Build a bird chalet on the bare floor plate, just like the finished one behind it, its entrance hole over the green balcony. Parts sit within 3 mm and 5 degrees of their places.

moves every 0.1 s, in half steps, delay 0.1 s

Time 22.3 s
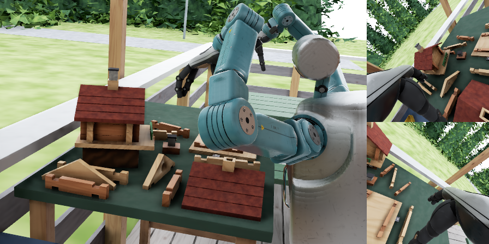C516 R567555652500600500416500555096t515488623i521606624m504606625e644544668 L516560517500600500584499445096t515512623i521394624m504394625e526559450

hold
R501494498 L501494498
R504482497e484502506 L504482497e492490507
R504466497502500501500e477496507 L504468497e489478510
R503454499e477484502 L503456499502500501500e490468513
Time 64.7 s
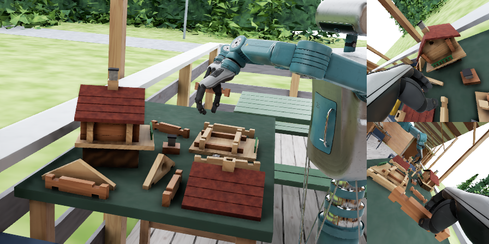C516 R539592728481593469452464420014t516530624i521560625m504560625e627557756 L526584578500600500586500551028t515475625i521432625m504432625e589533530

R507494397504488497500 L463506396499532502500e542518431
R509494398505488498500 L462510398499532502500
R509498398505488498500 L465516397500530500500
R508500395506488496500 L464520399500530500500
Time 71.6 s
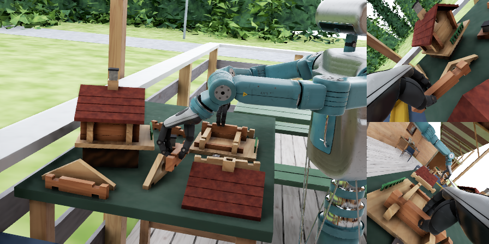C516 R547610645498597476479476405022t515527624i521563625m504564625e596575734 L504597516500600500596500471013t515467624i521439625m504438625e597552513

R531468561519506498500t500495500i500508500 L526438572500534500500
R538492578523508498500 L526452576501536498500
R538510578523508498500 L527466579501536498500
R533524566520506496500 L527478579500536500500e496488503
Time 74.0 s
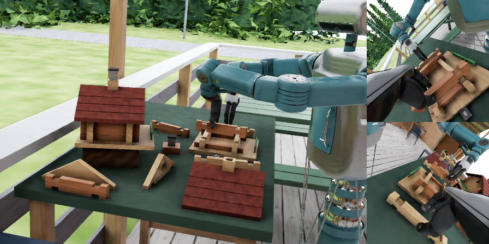C516 R558614668500600500472500404038t515520624i521573625m504573625e609567747 L535604608500600499478499402013t515467624i521439625m504438625e582558543

hold
L500502500
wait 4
L498498499
hold
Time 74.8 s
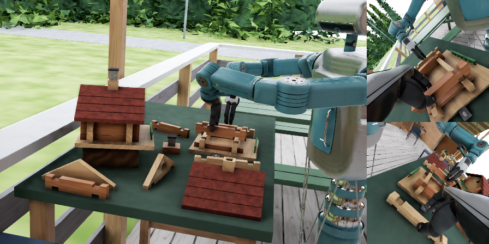C516 R558614668500600500472500404038t515520624i521573625m504573625e609567747 L535606608500600499478499402013t515467624i521439625m504438625e582560543

hold
hold
L500502500
L500506500
L500508500501500498500
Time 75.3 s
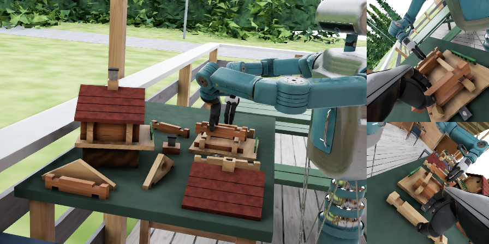C516 R558614668500600500472500404038t515520624i521573625m504573625e609567747 L535606608500600499478499402013t515467624i521439625m504438625e582560543

L500508500
L500508500499498497500
L501508498499498497500t502488496i499509497
L501510498501500498500e498498499
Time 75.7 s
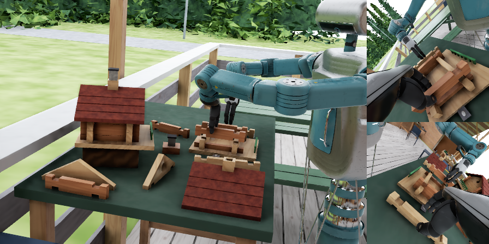C516 R558614668500600500472500404038t515520624i521573625m504573625e609567747 L535608608502600499479499402013t515467624i521439625m504438625e582561543

L500510500
L498510499
L500510500
L500510500
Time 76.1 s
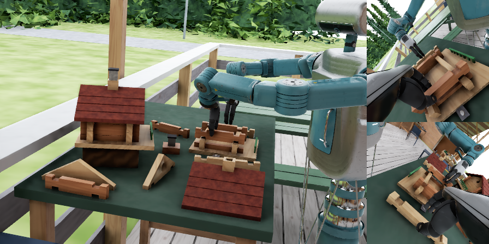C516 R558614668500600500472500404038t515520624i521573625m504573625e608567747 L535610608502600499479500402013t516467624i521439625m504439625e582561543

L500510500
L500510500
L500510500
L500512500
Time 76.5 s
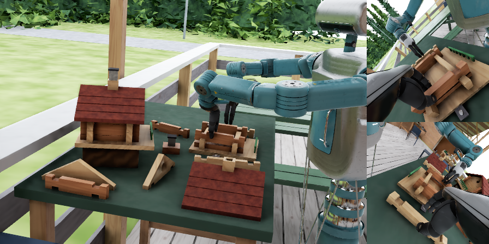C516 R558614668500600500472500404038t515520624i521573625m504573625e608567747 L535612608502600499479500402013t516467624i521439625m504439625e582562543

L500514500
L498500499
hold
hold
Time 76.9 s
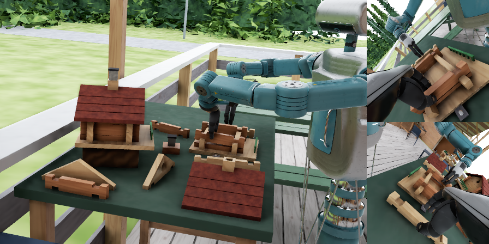C516 R558614668500600500472500404038t515520624i521573625m504573625e609567747 L535613608502600499479500402013t516467624i521439625m504439625e582563544

hold
hold
hold
hold
L499498497504500497500t500488496m500503499
